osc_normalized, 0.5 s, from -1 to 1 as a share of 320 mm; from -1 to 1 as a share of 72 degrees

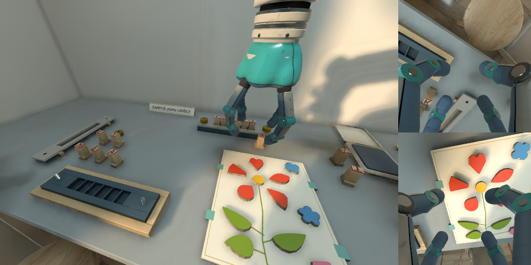R 364 -151 130, 1 0 -100, -99 -16 -1, 62, tips 0 -38 123, 38 0 123, 0 38 123, -38 0 123. L 368 291 135, 0 -1 -100, -80 60 -1, 47, tips 0 30 123, 30 0 123, 0 -30 123, -30 0 123. Base. Head -10 33. Camera 164 -16 260, 82 -15 -55, -18 -98 0

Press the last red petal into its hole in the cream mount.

[0.005, 0.011, 0.010, 0.000, 0.001, 0.034, 0.02, 0.000, 0.000, 0.000, 0.000, 0.000, 0.000, 0.000, 0.000, 0.000, 0.000, 0.000, 0.000, 0.000, 0.000, 0.000, 0.000, 0.000, 0.000, 0.26, 0.000, 0.000, 0.000, 0.000, 0.000, 0.000, 0.000, 0.000, 0.000, 0.000, 0.000, 0.000, 0.000, 0.000, 0.000, 0.000, 0.000]
